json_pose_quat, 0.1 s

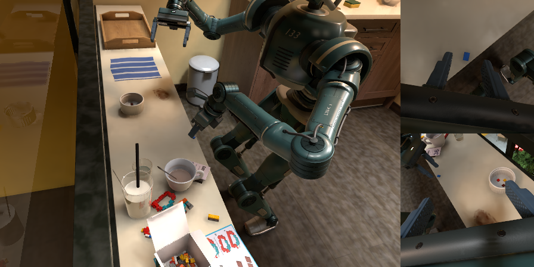R 444 -207 231, 34 75 -56, 91 -41 -1, 110. L 406 91 43, 24 -30 -92, -78 -63 0, 45. Camera 665 751 666, -29 -69 -67, -95 29 10
{"right": {"position": [0.444, -0.207, 0.231], "rotation": [0.256, -0.743, -0.479, -0.391], "gripper": 0.110}, "left": {"position": [0.406, 0.091, 0.043], "rotation": [0.083, 0.884, -0.424, 0.177], "gripper": 0.045}}

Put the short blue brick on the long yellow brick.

{"left": {"position": [0.408, 0.088, 0.040], "rotation": [0.085, 0.885, -0.423, 0.175]}}
